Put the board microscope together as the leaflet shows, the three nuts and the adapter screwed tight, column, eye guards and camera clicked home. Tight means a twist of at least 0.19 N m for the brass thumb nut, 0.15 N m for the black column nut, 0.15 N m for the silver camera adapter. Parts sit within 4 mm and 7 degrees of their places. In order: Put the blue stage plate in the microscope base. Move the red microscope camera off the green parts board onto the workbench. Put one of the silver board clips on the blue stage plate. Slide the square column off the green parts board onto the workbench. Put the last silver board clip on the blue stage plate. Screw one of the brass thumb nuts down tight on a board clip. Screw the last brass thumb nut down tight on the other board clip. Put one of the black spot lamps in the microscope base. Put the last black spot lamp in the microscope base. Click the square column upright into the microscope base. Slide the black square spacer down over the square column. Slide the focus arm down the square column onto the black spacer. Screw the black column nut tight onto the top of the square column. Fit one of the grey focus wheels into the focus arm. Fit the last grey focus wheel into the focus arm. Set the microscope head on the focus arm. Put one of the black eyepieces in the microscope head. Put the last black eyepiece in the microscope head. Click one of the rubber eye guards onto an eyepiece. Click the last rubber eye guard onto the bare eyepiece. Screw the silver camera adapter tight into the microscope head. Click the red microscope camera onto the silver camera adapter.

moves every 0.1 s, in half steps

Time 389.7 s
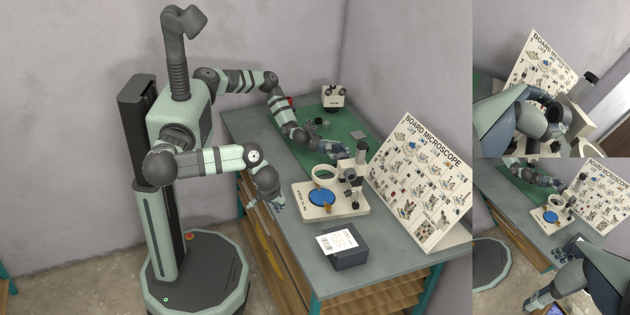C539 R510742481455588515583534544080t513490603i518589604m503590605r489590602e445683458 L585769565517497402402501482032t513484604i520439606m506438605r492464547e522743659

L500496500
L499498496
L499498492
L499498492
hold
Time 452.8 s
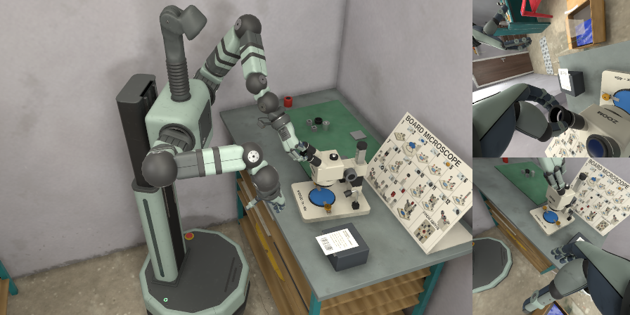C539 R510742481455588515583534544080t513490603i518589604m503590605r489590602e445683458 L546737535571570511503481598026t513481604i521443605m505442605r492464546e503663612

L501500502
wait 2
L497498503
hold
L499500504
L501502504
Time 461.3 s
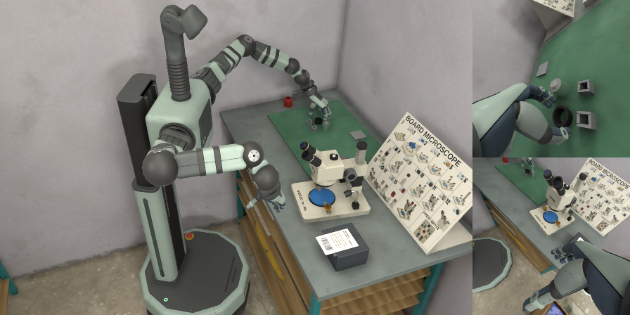C539 R510742482455588515583535544080t513490603i518589604m503590605r489590602e445683458 L582798670500600500411500546048t513491604i520431605m505430605r492466555e499715687

L497512499
hold
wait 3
Lt500496500i499504500m500503500
Lt500494500i499505500m500505500
Li500505500m500505500
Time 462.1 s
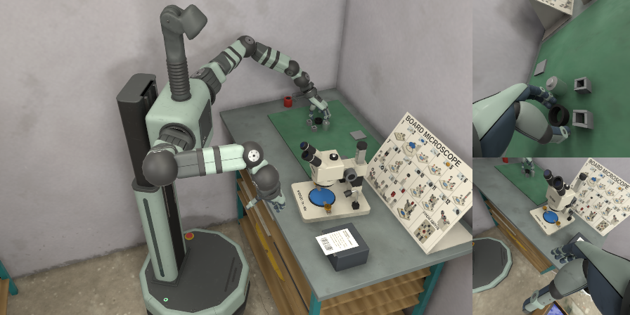C539 R510742482455588515583535544080t513490603i518589604m503590605r489590602e445683458 L582799670500600500411500546042t513488604i520434605m505433605r492466555e500716687

Lt500496500i500505500m500505500
Lt500496500i500505500m500505500
Li500505500m500505500
Lt500497500i500505500m500505500
Lt500501500i500505500m500505500
Lt500496499i500502499m500502499
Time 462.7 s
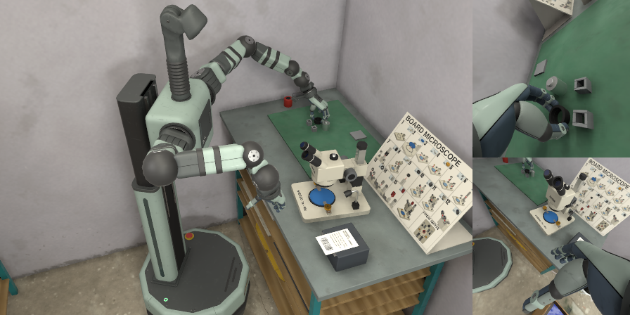C539 R510742482455588515583535544080t513490603i518589604m503590605r489590602e445683458 L582799670500600500411500546030t513484604i520442606m505441606r492466555e500716687

Lt501482496i499507498m500507497r500500498
L498492501t503470491i498511496m500511495
L498482501t503468489i498514496m500514495r500500497
L497474499i498516495m500515494
L497472499r500500498
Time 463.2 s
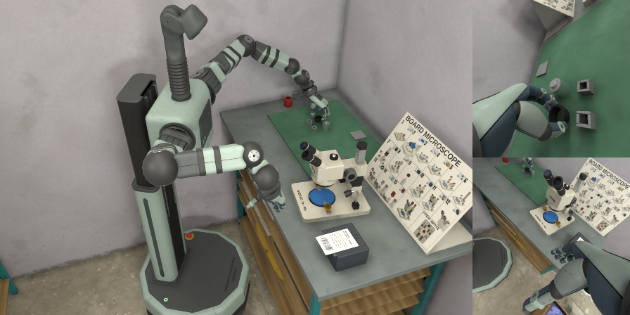C539 R510742482455588515583535544080t513490603i518589604m503590605r489590602e445683458 L582796670500600500411500546026t513481604i520442605m505441605r492466552e499715687

L498480501r500500498
L498490501r500500498
hold
Lr500500498
hold
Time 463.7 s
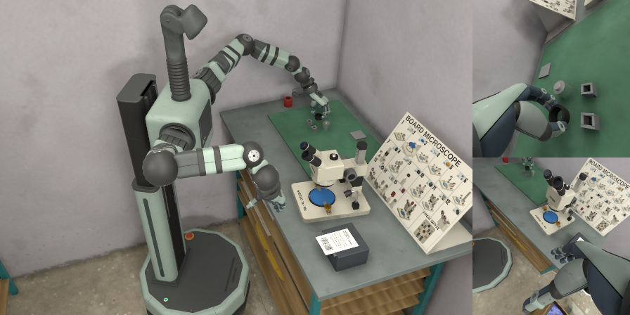C539 R510742482455588515583535544080t513490603i518589604m503590605r489590602e445683458 L582794670500600500411500546026t513481604i520442605m506441605r492466549e498714687

L494486496502502499500
L492466488504504499500r500499499
L490436476503508497500e485490507
L487404464505512496500e478482509
L482382457507516496500r500499499e484472503
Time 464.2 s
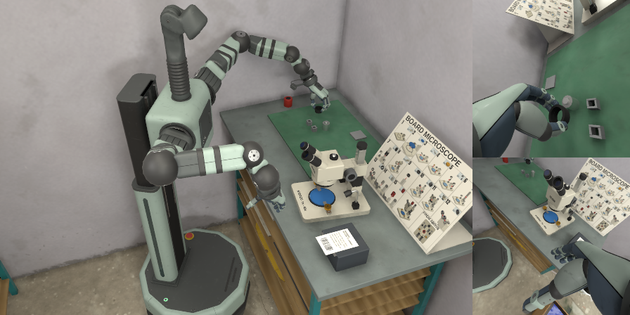C539 R510742482455588515583535544080t513490603i518589604m503590605r489590602e445683458 L580781665502600503414500551026t513481604i520442605m506441605r492465548e494712689

L480372452510518497500e491460497
L480370450510518497500
L480370450509518495500
L479372448509520495500
L474376439511524494500
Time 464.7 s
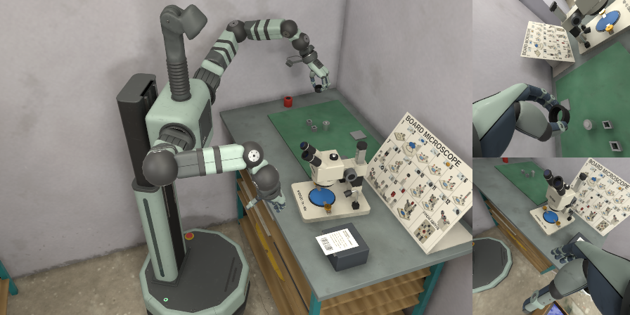C539 R510742482455588515583535544080t513490603i518589604m503590605r489590602e445683458 L575743651509599511426499567026t513481604i520442605m506441605r492465547e492699687

L469394422515530493500
L461420399518538492500
L456450382520544489500
L452476375521548487500t504469488r500499499e516460463
L448492372523550486500e522462457
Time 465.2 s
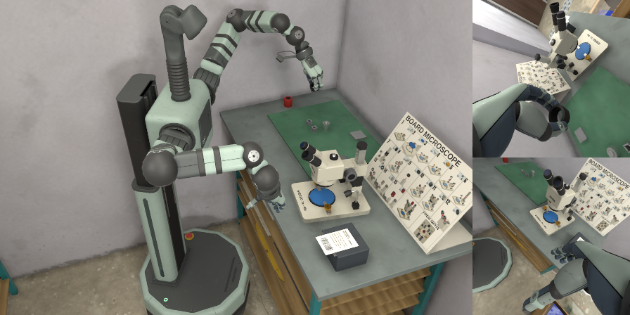C539 R510742481455588515583535544080t513490603i518589604m503590605r489590602e445683458 L565728621526594523456490589026t513481604i520442605m506441605r492464547e493684678

L448500372523550486500
L448502372523550486500
L448502372522550489500
L448502372522550489500
L451504373521550487500e526456404
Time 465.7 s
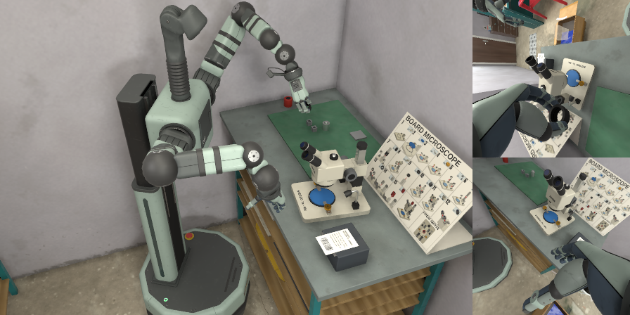C539 R510742481455588515583535544080t513490603i518589604m503590605r489590602e445683458 L552728586549584525499471596026t513481604i520442605m506441605r492464546e499669659

L450510375521548487500e524464398
L451516379521548487500e520472391
L453520387519546488500
L459522398517542488500
L471524423514532491500
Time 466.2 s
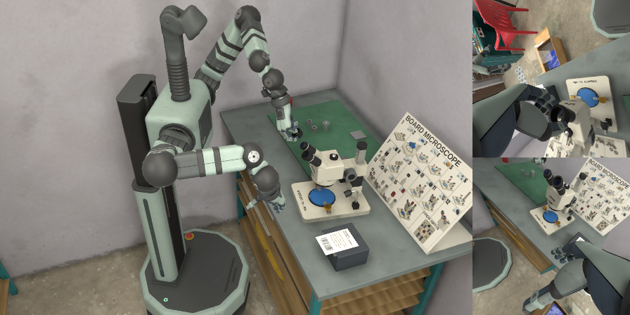C539 R510742481455588515583534544080t513490603i518589604m503590605r489590602e445683458 L541733554567573516532452581026t513481604i520442605m506441605r492464546e503662630

L490524455509520495500
L500518481503510497500
hold
hold
hold
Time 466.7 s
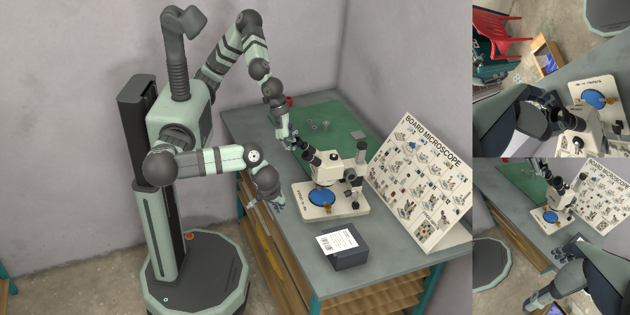C539 R510742482455588515583535544080t513490603i518589604m503590605r489590602e445683458 L540736550569571514537449578026t513481604i520442605m506441605r492464546e504662622

hold
L509504501500502500500
L518508505
L514506506
L504502505498500501500
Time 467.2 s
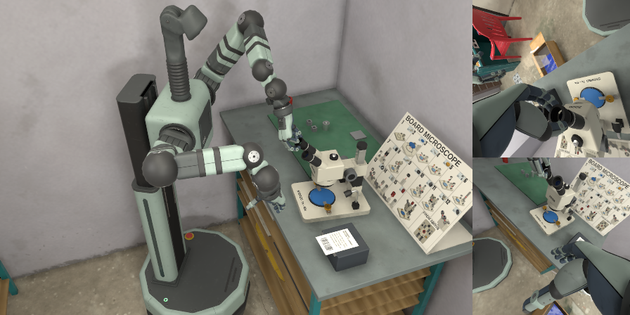C539 R510742481455588515583534544080t513490603i518589604m503590605r489590602e445683458 L543737550569571513538449577026t513481604i520442605m506441605r492464546e505663622

hold
hold
L496498501
hold
L501500502
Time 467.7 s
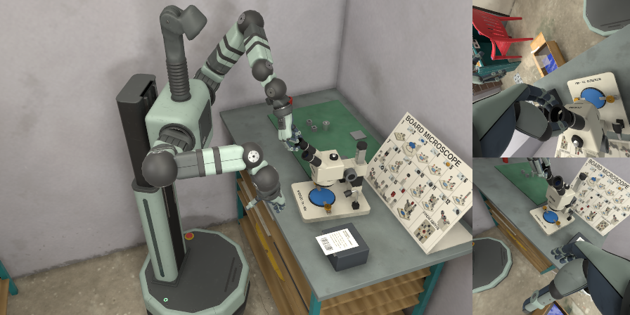C539 R509742481455588515583534544080t513490603i518589604m503590605r489590602e445683458 L543737550569571513538449578026t513481604i520442605m506441605r492464546e505663623

L503502503
L503504503
L503504503
hold
hold
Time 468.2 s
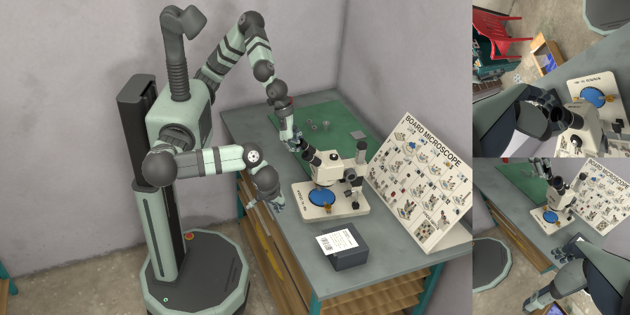C539 R509742481455588515583534544080t513490603i518589604m503590605r489590602e445683458 L544738550569571513538449578026t513481604i520442605m506441605r492464546e506664622

L499500503
L499500503
hold
hold
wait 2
L497500505
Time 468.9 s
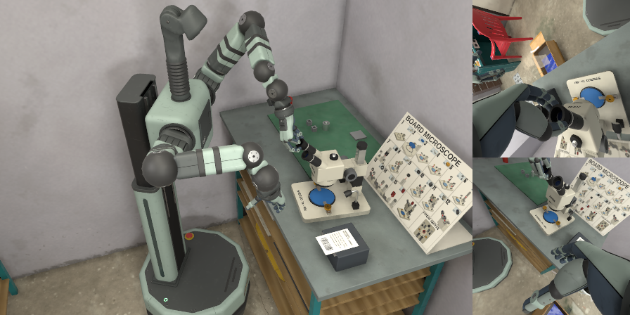C539 R510742481455588515583534544080t513490603i518589604m503590605r489590602e445683458 L544738550569571513538449578026t513481604i520442605m506441605r492464546e506664622

hold
L499498503
hold
hold
L501504504
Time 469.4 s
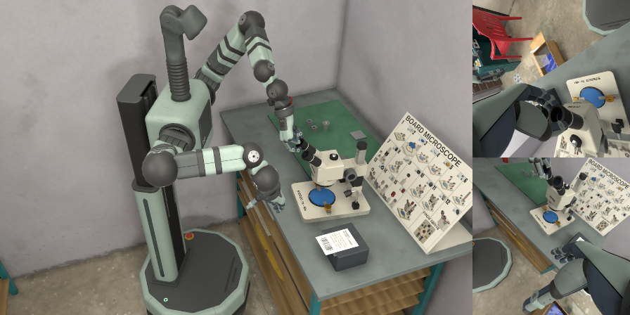C539 R510742481455588515583534544080t513490603i518589604m503590605r489590602e445683458 L544738550569571513538449578026t513481604i520442605m506441605r492464546e506664623

L506508504
L508508504
L509510503
hold
hold
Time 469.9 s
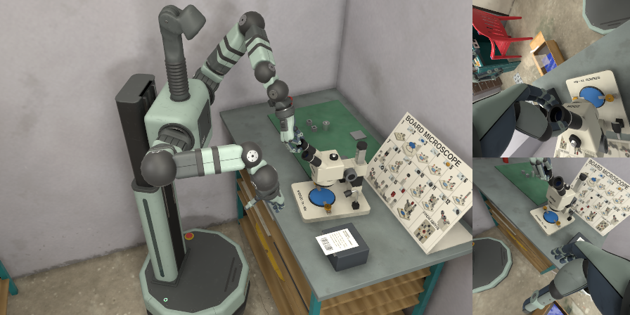C539 R509742481455588515583534544080t513490603i518589604m503590605r489590602e445683458 L545739550569571513538449578026t513481604i520443605m506442604r492464546e507665622

L508508504500500500500
L508508506
hold
L508508504t503476492i498512497m499511497
L503504503t501492498i499504499m500504499
L499498503t500501500i500499500m500499500
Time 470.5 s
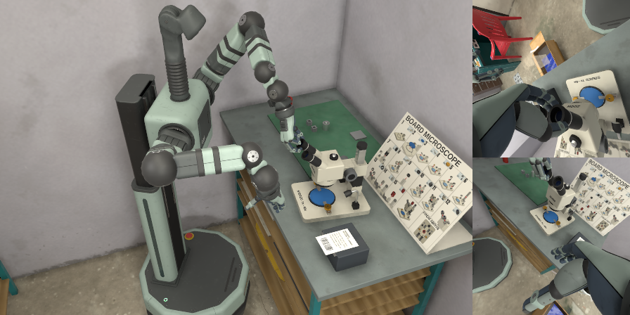C539 R509742481455588515583534544080t513490603i518589604m503590605r489590602e446683458 L545739550569571512538449578027t513482604i520443605m505442605r492464546e507665622

hold
Li500499500m500499500
Lt499500500i500499500m500499500
L497498503t500502500i500497500m500497500
Lt500506500i500493500m500493500r500501502
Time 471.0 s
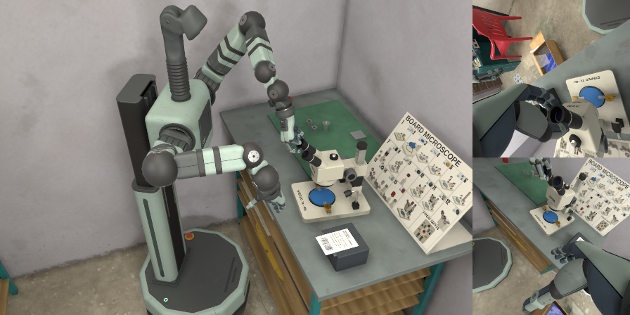C539 R510742481455588515583534544080t513490603i518589604m503590605r489590602e445683458 L545739550569571513538449578034t513485604i521439605m505438605r492464547e506664623

L496498501t500508500i499490500m500490500r500502505
L490490501t500506500i499494500m500493500r500502506
L481482500t499502500m500497500r500502505
L479478498r500501504e495496504
L481482500r500500503e497498503
